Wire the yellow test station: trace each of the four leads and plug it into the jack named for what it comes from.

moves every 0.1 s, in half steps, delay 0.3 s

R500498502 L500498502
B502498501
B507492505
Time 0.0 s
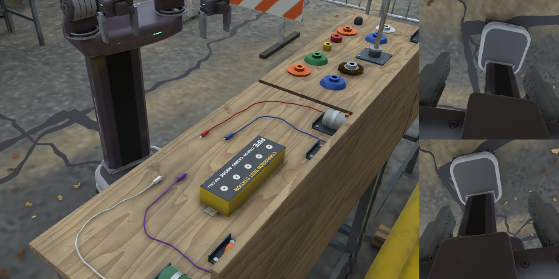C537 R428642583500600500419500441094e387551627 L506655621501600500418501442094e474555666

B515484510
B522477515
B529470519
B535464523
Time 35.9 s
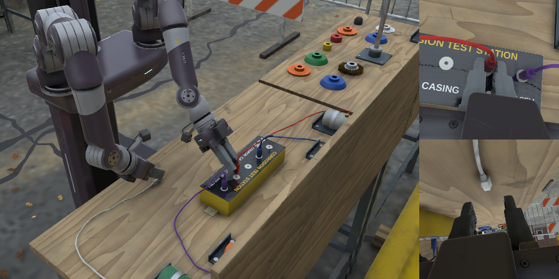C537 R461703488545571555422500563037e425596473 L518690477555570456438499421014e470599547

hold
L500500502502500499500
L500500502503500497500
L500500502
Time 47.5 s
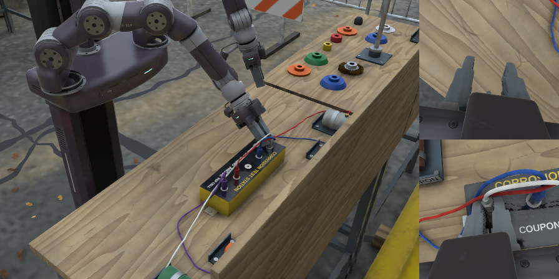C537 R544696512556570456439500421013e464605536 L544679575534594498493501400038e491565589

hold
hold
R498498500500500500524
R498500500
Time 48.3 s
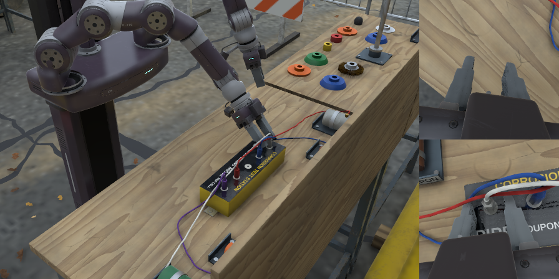C537 R544696512556570456438499421037e464605536 L544679575534594498493500400038e491565589

R478490515
R468486521
R458474531
R445464543
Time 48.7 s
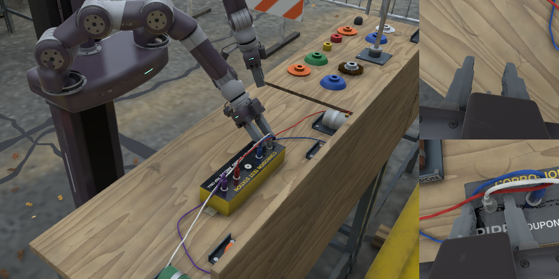C537 R544695513556570456439499421037e464604536 L544679575534594498493500400038e491565589

R442458546
R445458541
R458464529501500502500
R471472520
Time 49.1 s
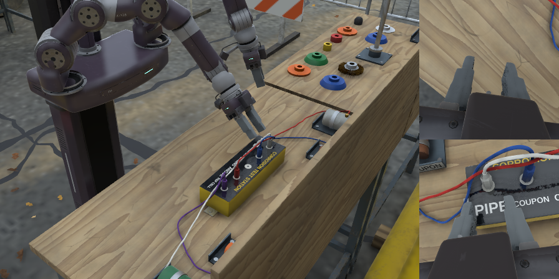C537 R535691519556570456439500421037e459596540 L544679575534594498493500400038e491565589

R483482512
R490490506
hold
hold
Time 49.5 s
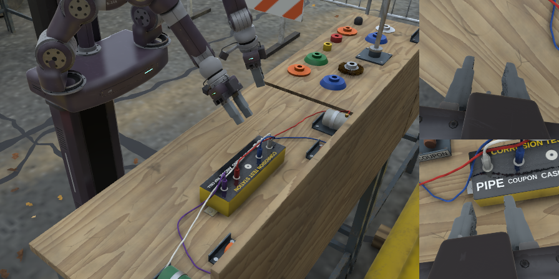C537 R527683526556571457439500421037e452588544 L544679575534594498493500400038e491565589

hold
hold
hold
hold
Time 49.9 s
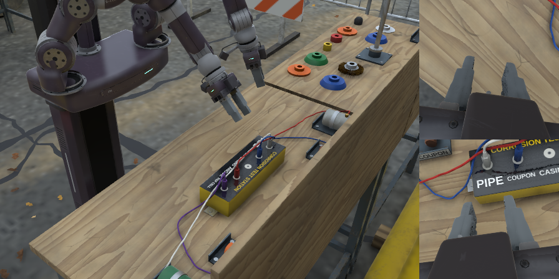C537 R526682527555571457439499421037e451587544 L544679575534594498493500400038e491565589

hold
hold
hold
hold
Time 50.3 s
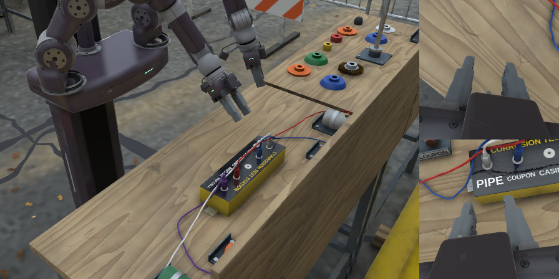C537 R526682527555571457439499421037e452587544 L544679575534594498493500400038e491565589

hold
hold
hold
hold
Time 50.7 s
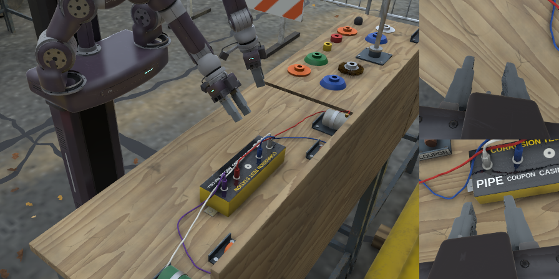C537 R526682527555571457439499421037e452587544 L544679575534594498493500400038e491565589

done
